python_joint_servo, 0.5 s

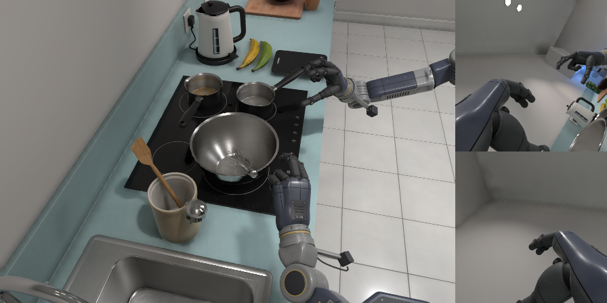R joints 82 90 -109 91 63 62 33, 537 -304 294, 78 63 -1, 1 0 100, 90, tips 15 -6 124, 24 99 126, 6 99 125, -10 40 66, -22 39 60. L joints 42 100 -105 86 49 38 33, 563 -14 262, 46 -78 -42, 10 51 -85, 70, tips 14 -5 124, 24 -89 126, 6 -89 126, -10 -40 66, -22 -39 60. Torso joints 570. Camera 549 493 891, 17 -65 -74, -97 -23 -2
right.servo_j([1.424, 1.570, -1.899, 1.582, 1.097, 1.086, 0.568])
right.gripper.move(0.090)
right.move_thumb(0.015, -0.006, 0.124)
right.move_index(0.024, 0.099, 0.126)
right.move_middle(0.006, 0.099, 0.125)
right.move_ring(-0.010, 0.040, 0.066)
right.move_little(-0.022, 0.039, 0.060)
left.servo_j([0.730, 1.751, -1.828, 1.506, 0.854, 0.672, 0.572])
left.gripper.move(0.070)
left.move_thumb(0.014, -0.005, 0.124)
left.move_index(0.024, -0.089, 0.126)
left.move_middle(0.006, -0.089, 0.126)
left.move_ring(-0.010, -0.040, 0.066)
left.move_little(-0.022, -0.039, 0.060)
torso.move(0.570)

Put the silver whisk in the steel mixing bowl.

finish()
